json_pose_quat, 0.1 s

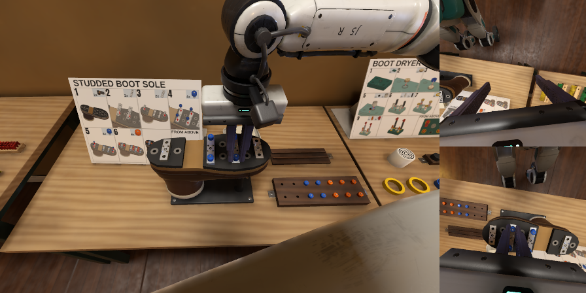R 357 -132 969, 0 0 -100, 29 96 0, 13. L 365 381 1088, 0 0 -100, 0 100 0, 128. Base. Head -18 52. Camera 142 -23 1305, 59 -19 -79, -31 -95 0
{"right": {"position": [0.357, -0.132, 0.969], "rotation": [0.002, 0.145, 0.989, -0.001], "gripper": 0.013}, "left": {"position": [0.365, 0.381, 1.088], "rotation": [0.000, 0.001, -1.000, 0.000], "gripper": 0.128}, "base": [0.000, 0.000, 0.000], "head": [-0.315, 0.907]}

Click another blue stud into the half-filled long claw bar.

{"right": {"position": [0.357, -0.132, 0.970], "rotation": [0.001, 0.145, 0.989, -0.001], "gripper": 0.026}, "head": [-0.314, 0.907]}
